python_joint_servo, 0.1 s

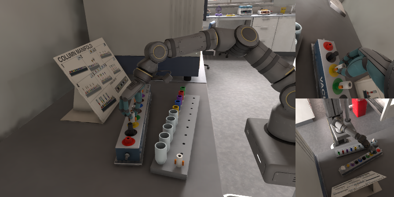R joints -152 -48 -117 71 -31 48 -19, 606 155 99, 1 1 -100, 71 70 2, 7, tips 12 28 105, 21 48 105, 5 48 104. Torso joints 459. Base. Camera 432 689 431, 19 -87 -44, -98 -20 -4
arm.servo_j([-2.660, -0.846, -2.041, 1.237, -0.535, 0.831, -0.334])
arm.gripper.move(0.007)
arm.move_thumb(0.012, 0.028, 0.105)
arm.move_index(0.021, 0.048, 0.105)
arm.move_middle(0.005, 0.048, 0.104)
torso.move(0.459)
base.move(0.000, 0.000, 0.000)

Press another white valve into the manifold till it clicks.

arm.servo_j([-2.656, -0.845, -2.040, 1.243, -0.535, 0.827, -0.335])
arm.gripper.move(0.009)
arm.move_thumb(0.012, 0.027, 0.105)
arm.move_index(0.021, 0.050, 0.105)
arm.move_middle(0.005, 0.049, 0.104)
